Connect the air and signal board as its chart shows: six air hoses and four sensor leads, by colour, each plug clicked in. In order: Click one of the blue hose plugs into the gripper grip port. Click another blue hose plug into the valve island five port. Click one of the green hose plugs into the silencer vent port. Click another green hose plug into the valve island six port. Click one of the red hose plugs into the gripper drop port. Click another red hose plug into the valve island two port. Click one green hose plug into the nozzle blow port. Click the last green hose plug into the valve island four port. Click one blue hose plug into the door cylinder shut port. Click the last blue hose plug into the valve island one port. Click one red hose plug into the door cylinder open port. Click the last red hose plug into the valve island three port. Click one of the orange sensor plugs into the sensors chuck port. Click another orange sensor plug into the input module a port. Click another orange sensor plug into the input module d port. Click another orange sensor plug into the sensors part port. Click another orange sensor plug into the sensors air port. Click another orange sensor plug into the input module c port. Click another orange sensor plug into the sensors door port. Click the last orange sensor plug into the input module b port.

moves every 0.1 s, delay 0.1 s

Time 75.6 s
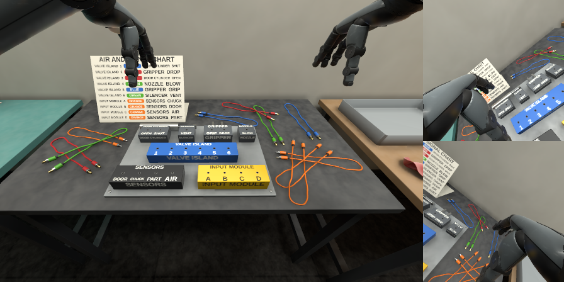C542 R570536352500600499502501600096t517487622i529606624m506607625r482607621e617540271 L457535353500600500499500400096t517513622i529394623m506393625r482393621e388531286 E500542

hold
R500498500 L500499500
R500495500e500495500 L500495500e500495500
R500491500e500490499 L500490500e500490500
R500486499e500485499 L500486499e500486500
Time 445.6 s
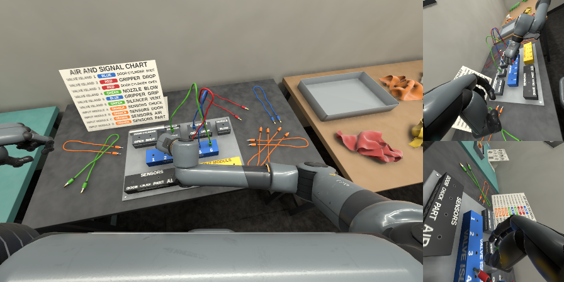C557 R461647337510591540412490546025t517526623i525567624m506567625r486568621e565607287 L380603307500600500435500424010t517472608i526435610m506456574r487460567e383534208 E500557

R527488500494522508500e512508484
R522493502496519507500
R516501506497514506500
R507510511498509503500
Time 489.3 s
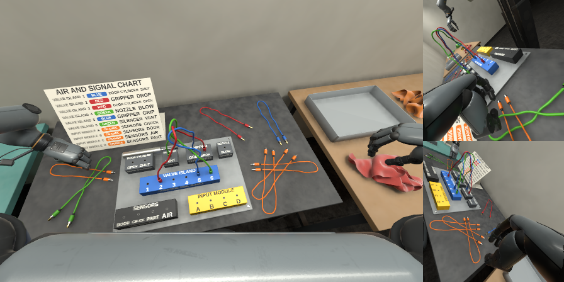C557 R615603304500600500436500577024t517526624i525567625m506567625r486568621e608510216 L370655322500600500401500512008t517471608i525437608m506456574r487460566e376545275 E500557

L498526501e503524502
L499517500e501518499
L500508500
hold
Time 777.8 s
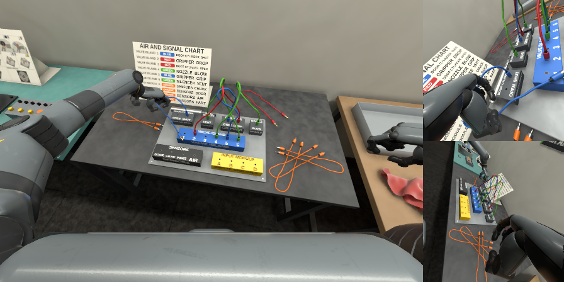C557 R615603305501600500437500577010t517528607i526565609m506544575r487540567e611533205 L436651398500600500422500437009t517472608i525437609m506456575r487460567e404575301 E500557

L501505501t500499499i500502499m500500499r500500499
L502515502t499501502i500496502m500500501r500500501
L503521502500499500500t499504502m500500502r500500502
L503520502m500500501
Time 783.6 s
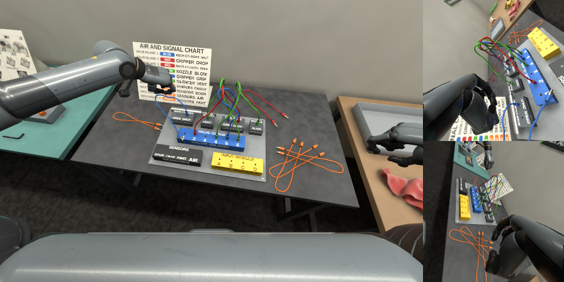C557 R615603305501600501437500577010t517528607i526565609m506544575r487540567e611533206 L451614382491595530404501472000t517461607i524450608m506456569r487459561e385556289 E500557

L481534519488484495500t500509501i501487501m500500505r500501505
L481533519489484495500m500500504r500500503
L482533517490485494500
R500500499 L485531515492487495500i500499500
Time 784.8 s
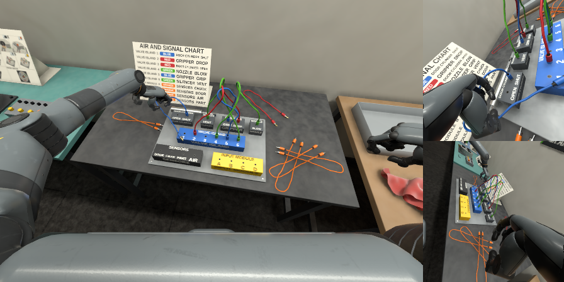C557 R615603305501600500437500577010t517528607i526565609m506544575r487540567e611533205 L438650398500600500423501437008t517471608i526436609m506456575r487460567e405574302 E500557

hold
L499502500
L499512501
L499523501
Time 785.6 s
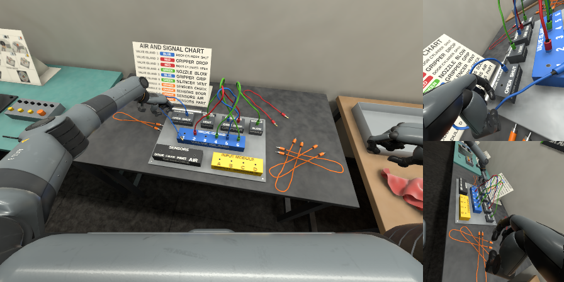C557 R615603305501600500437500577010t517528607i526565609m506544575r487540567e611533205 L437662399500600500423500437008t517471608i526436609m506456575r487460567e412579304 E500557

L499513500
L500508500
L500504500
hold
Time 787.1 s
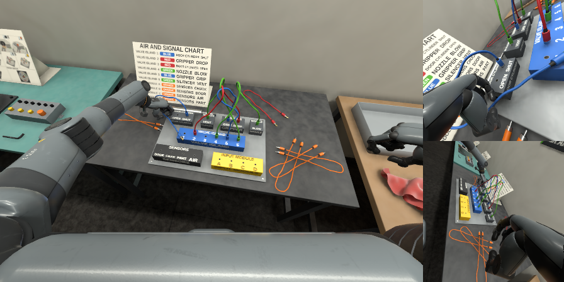C557 R615603305501600500437500577010t517528607i526565609m506544575r487540567e611533205 L437667399500600500423500437002t517467608i525440609m506456575r487460567e419582306 E500557

Lt500499500i500505500
Lt500498500i500505500
Lt500497500i500505500
Lt500496500i500505500
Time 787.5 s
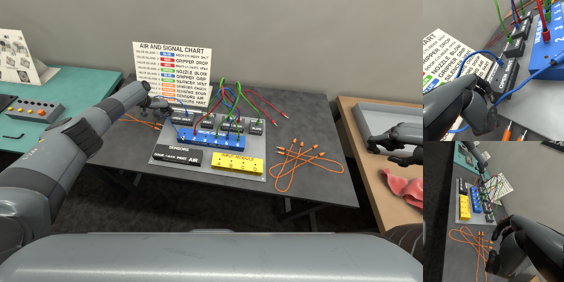C557 R615603305501600500437500577010t517528607i526565609m506544575r487540567e611533205 L437667399500600500423500437000t518465608i525445609m506456575r487460567e419582306 E500557

Lt500496500i500505500
Lt500495500i500505499
Lt500495499i500505498
Lt500498498i500502498
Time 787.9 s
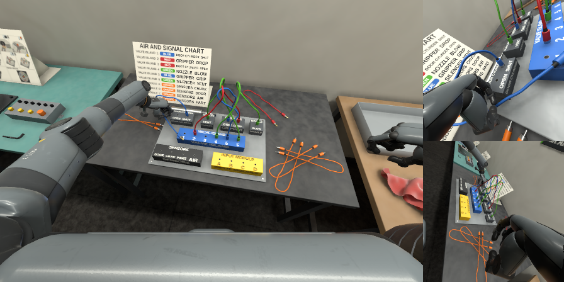C557 R615603305501600500437500577010t517528607i526565609m506544575r487540567e611533205 L437667399500600500423500437000t517463609i524448610m506456575r487460567e419582306 E500557

Lt500495497i499505496m500500499r500500499
Lt501493496i500507495m500500497r500500497
Lt501492496i500508495
Lm500500497r500500497
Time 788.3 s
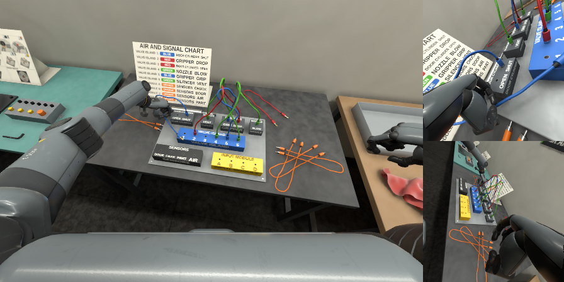C557 R615603305501600500437500577010t517528607i526565609m506544575r487540567e611533205 L437667399500600500423500437000t518463608i524448610m506456573r487460565e419582306 E500557

Lm500500497r500500497
Lm500500497r500500497
Lm500500497r500500497
Lm500500497r500500497
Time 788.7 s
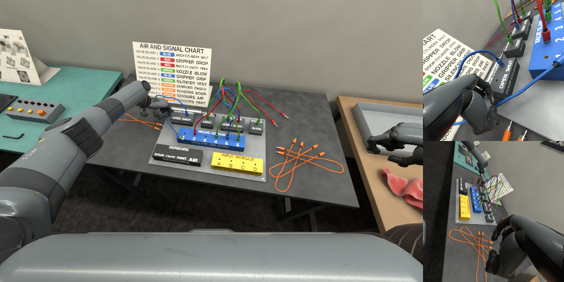C557 R615603305501600500437500577010t517528607i526565609m506544575r487540567e611533205 L437667399500600500423500437000t518463608i524449610m506456570r487460561e419582306 E500557

Lm500500497
Lm500500497r500499497
Lm500500497
hold
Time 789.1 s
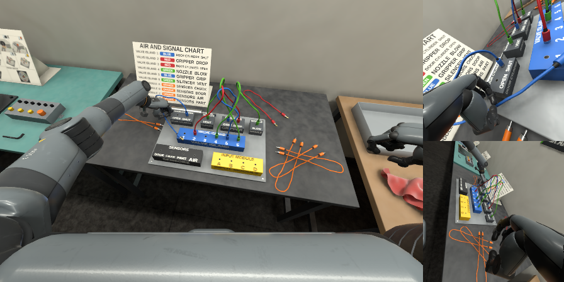C557 R615603305501600500437500577010t517528607i526565609m506544575r487540567e611533205 L437667399500600500423500437000t518463608i524449610m506456566r487459558e419582306 E500557

Lm500499498r500499499
L500498500
L500494500r500499499
L501490499501500501500e482493496
L501485498502500502500
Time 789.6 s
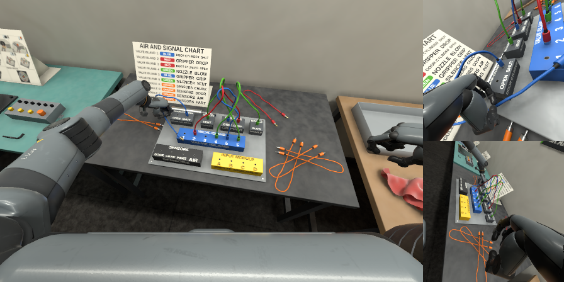C557 R615603305501600500437500577010t517528607i526565609m506544575r487540567e611533205 L437666399500600500423500437000t518463608i524449610m506455564r487458557e418581305 E500557

L502479495503500502500
L503472494504501503500
L505466492505502504500
L508462490506503504500
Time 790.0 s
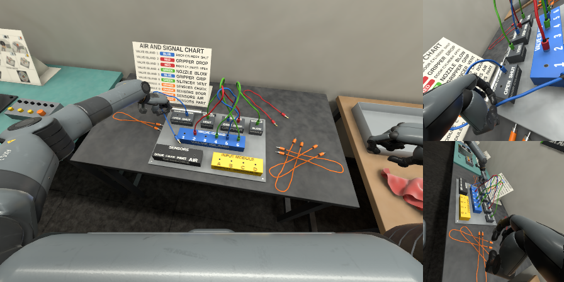C557 R615603305501600500437500577010t517528607i526565609m506544575r487540567e611533205 L438657397496600505422500437000t518463608i524449610m506455564r486458556e405576301 E500557

L510459488507505504500
L512457486507507505500e476473487
L514456484506510505500
L515456482506512504500
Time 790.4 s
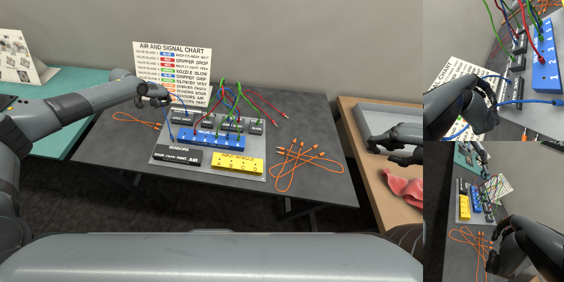C557 R615603305501600500437500577010t517528607i526565609m506544575r487540567e611533205 L442639393489598516418500442000t518463608i524449610m506455564r486458556e393565295 E500557

L515459482506514503500
L515464484505515502500
L513470486504514502500
L511475489503512501500
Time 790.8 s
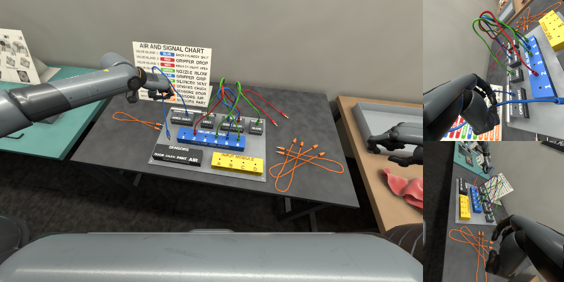C557 R615603305501600500437500577010t517528607i526565609m506544575r487540567e611533205 L448622385488596527408500460000t518463608i524449610m506455564r486458556e386557291 E500557

L509481491502509501500
L507485494502507501500
L504490496501505500500
hold
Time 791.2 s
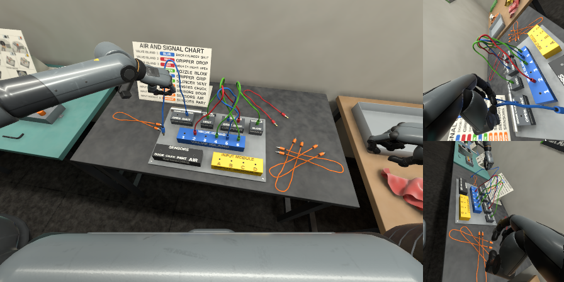C557 R615603305501600500437500577010t517528607i526565609m506544575r487540567e611533205 L452613381491594533404500473000t518463608i524449610m506455564r486458556e384553289 E500557

hold
hold
L500500500
hold
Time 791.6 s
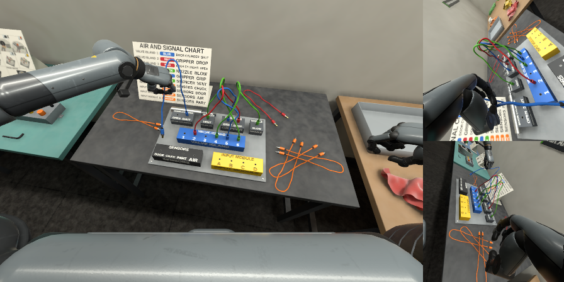C557 R615603305501600500437500577010t517528607i526565609m506544575r487540567e611533205 L453612381492594533403500475000t518463608i524449610m506455564r486458556e384553288 E500557

hold
hold
hold
hold
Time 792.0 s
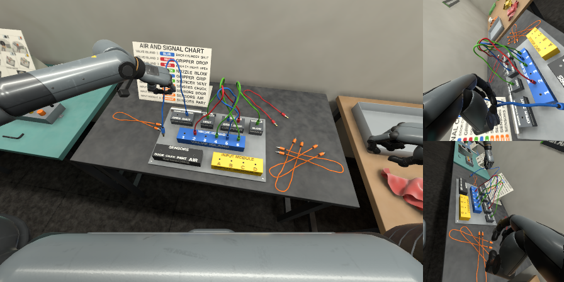C557 R615603305501600500437500577010t517528607i526565609m506544575r487540567e611533205 L453612381492594533403500475000t518463608i524449610m506455564r486458556e384553288 E500557

hold
hold
hold
hold
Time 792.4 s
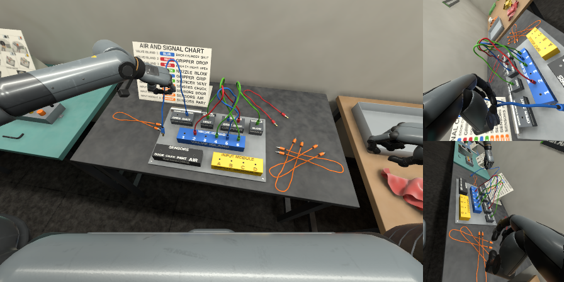C557 R615603305501600500437500577010t517528607i526565609m506544575r487540567e611533205 L453612381492594533403500475000t518463608i524449610m506455564r486458556e384553288 E500557

hold
hold
hold
hold
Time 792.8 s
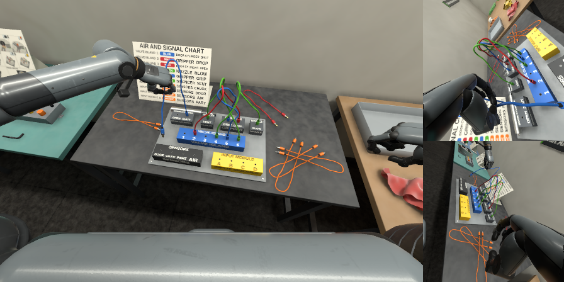C557 R615603305501600500437500577010t517528607i526565609m506544575r487540567e611533205 L453612381492594533403500475000t518463608i524449610m506455564r486458556e384553288 E500557

hold
hold
hold
hold
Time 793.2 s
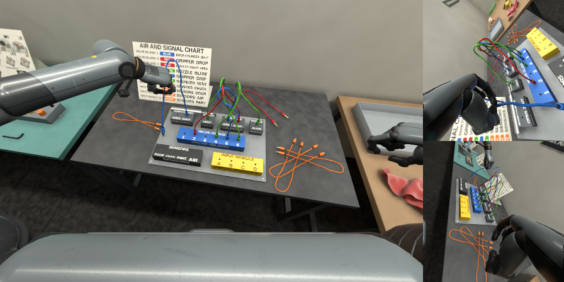C557 R615603305501600500437500577010t517528607i526565609m506544575r487540567e611533205 L453612381492594533403500475000t518463608i524449610m506455564r486458556e384553288 E500557

Ri500500501
Rt500496505i500506508m500500506r500499502
Rt499483514i501520516m500506525r500500518
Rt500472516i503534514m500531544r500515543
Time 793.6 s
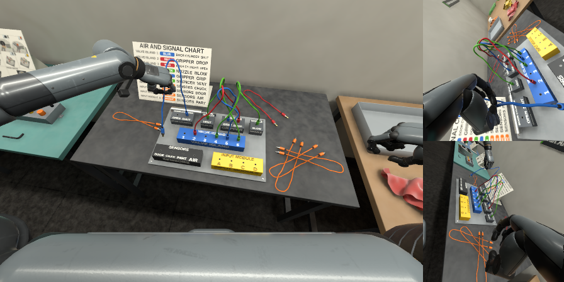C557 R615603305501600500437500577011t517527608i526566611m506544576r487540567e611533205 L453612381492594533403500475000t518463608i524449610m506455564r486458556e384553288 E500557

Rt500466509i503530506m500556542r497547552
Rt501474501i502521499m500552524r495560536
Rm500532507r496548513
Rm500516500
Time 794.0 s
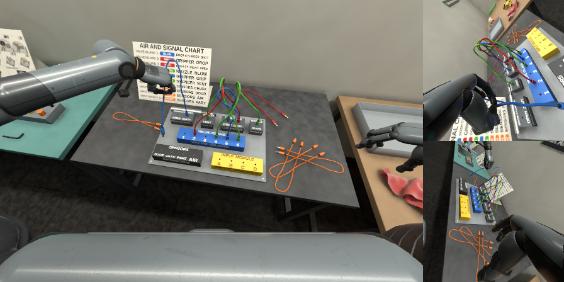C557 R615603305501600500437500577086t517493623i529602624m506591625r485578622e611533205 L453612381492594533403500475000t518463608i524449610m506455564r486458556e384553288 E500557

Rr499512498
Rm500505499r499508499
hold
hold
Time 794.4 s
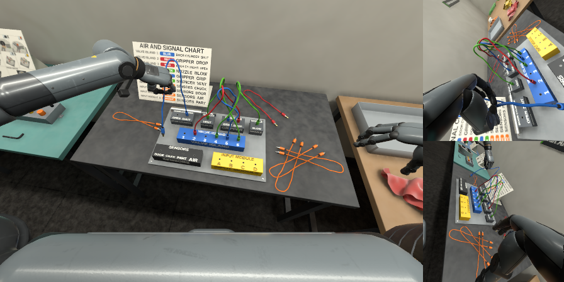C557 R615603305501600500437500577096t517488622i529606623m506607625r482605621e611533205 L453612381492594533403500475000t518463608i524449610m506455564r486458556e384553288 E500557

hold
hold
hold
hold
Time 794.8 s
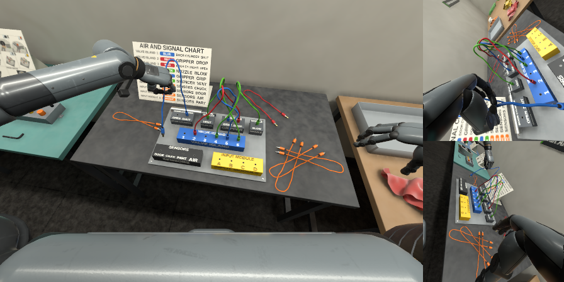C557 R615603305501600500437500577096t517488622i529606623m506607625r482607621e611533205 L453612381492594533403500475000t518463608i524449610m506455564r486458556e384553288 E500557

hold
hold
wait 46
R488508516502499498500t500510502i499493501m500497500r500497500e506488514
R477517532503498496500t500516502i499487501m500491500r501491500e513484528
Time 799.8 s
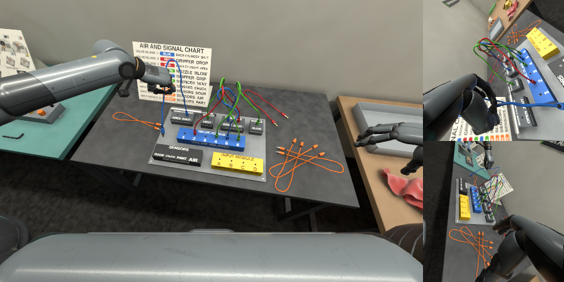C557 R615603305501600500437500577096t517488622i529606623m506607625r482607621e611533205 L453612381492594533403500475000t518463608i524449610m506455564r486458556e384553288 E500557

R472521538504498496500t499518502i499485501m500488500r501488500e515488536
R472520539504499495500t499514500i499488500m500488500r501489500e514492538
R472520538504499495500t500512500i499488500m500488500r501489500
R471520536505498496500t500513500i499489500m500488500r501488500
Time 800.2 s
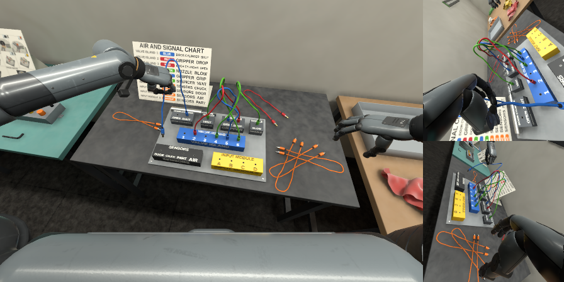C557 R605611320507600505435501576071t517505624i528590625m506595624r483595621e617527220 L453612381492594533403500475000t518463608i524449610m506455564r486458556e384553288 E500557

R469520531506498495500t500515500i499488500m500488500r501489500
R467519526506498495500i499488500m500488500r501488500
R465517516505498496500t500502500i499493500m500488500r501488500
R466516507505497497500t500501500i499495500m500489500r501488500
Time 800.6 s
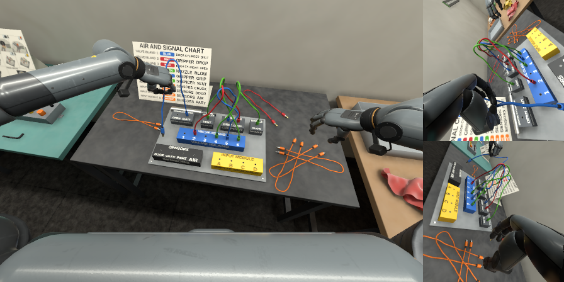C557 R593620334514598511433501574041t517521624i526576625m506581625r484582621e621527238 L453612381492594533403500475000t518463608i524449610m506455564r486458556e384553288 E500557

R467515503505497497500t500502500i500497500m500495500r500495500 L500499499500501500500
R466515500504497497500t500503500m500496500r500496500 L502496497502503501500
R465516499504497497500i500497500m500499500 L503494496504504501500
R462517498505497497500i500499500m500498500 L503495495505505501500
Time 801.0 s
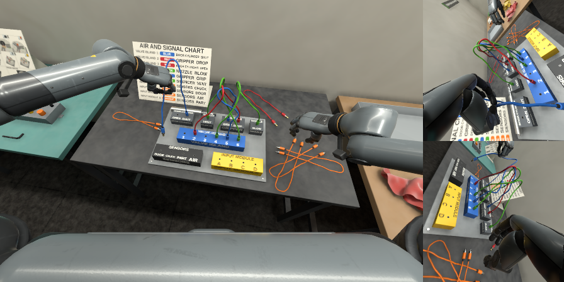C557 R578627337519597517431501572031t517523624i526570625m506571625r485572621e623530247 L453611380492593535403500477000t518463608i524449610m506455564r486458556e384552288 E500557

R457518499505497497500 L504498494505506501500
R454518499505496496500 L505500493506507501500
R453515500506496496500 L505500493507508501500
R452509500507496496500 L505500493508508500500
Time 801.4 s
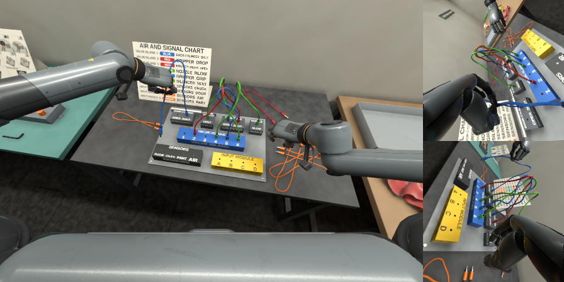C557 R560635336524594525427501569029t517524624i526569625m506570625r485570621e623539261 L455610378494590543401500486000t518463608i524449610m506455564r486458556e382552286 E500557

R451503500507496496500 L505500492507508500500e496495494
R450497501507495497500 L504502493505506500500e497498495
R450494502507495497500 L502504496504504500500e499501498
R450493502508495496500 L501505498503503500500
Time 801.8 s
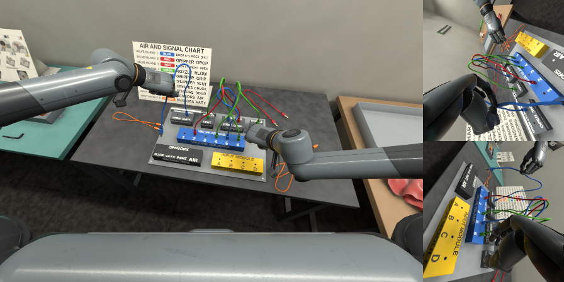C557 R539637337527589535423498564029t517524624i526569625m506569625r485570621e618550276 L457610375499585552400500497000t518463608i524449610m506455564r486458556e381551283 E500557

R450493502508495496500e473520537
R456493501507496497500e472515533
R465494500505497498500
R469493501504497498500
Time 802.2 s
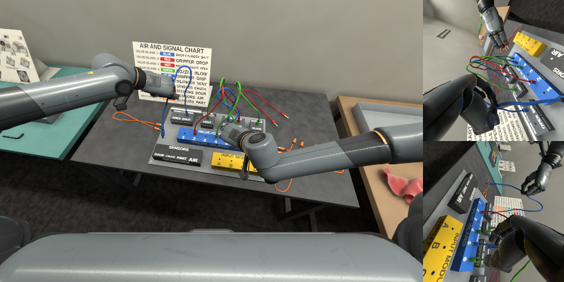C557 R518634339529583547419496558029t517524624i526569625m506569625r485570621e607559292 L457611375500584555400500500000t518463608i524449610m506455564r486458556e380552282 E500557

R467488502504497498500
R465484502504497498500
R463482502504497498500e470500522
R466484502504497498500
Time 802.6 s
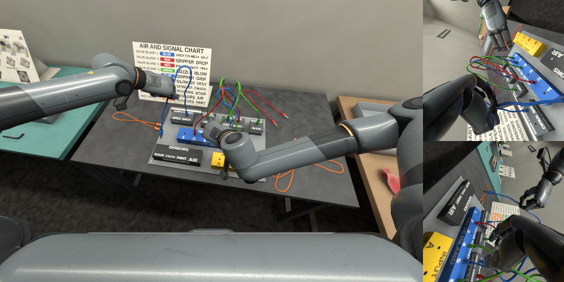C557 R504629340530579553416495554029t517524624i526569625m506569625r485570621e596563301 L457611375500584555400500500000t518463608i524449610m506455564r486458556e380552283 E500557

R473487502503498499500
R484492501
R494496500501499500500
hold
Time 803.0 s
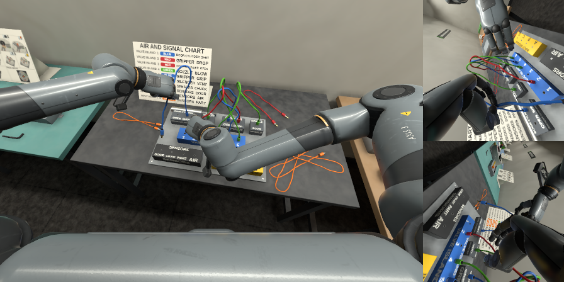C557 R492623341530576557415495552029t517524624i526569625m506569625r485570621e586563307 L457611375500584555400500500000t518463608i524449610m506455564r486458556e381552283 E500557

R501500500500500500500
hold
hold
hold
